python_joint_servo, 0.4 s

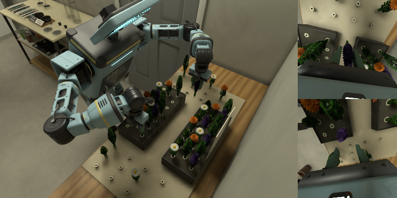R joints 116 51 -78 113 -84 102 -27, 451 -239 217, 0 0 -100, 100 1 0, 51. L joints 119 35 -84 90 94 -99 -34, 541 188 211, 0 1 -100, 100 0 0, 32. Torso joints 431. Base. Camera 827 -622 1014, -41 52 -75, 79 61 -1
right.servo_j([2.018, 0.888, -1.361, 1.974, -1.459, 1.781, -0.478])
right.gripper.move(0.051)
left.servo_j([2.074, 0.612, -1.475, 1.573, 1.633, -1.726, -0.598])
left.gripper.move(0.032)
torso.move(0.431)
base.move(0.000, 0.000, 0.000)

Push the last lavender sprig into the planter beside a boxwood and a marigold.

right.servo_j([2.022, 0.954, -1.399, 1.758, -1.510, 1.770, -0.766])
right.gripper.move(0.060)
left.servo_j([2.099, 0.530, -1.476, 1.784, 1.695, -1.707, -0.301])
left.gripper.move(0.030)
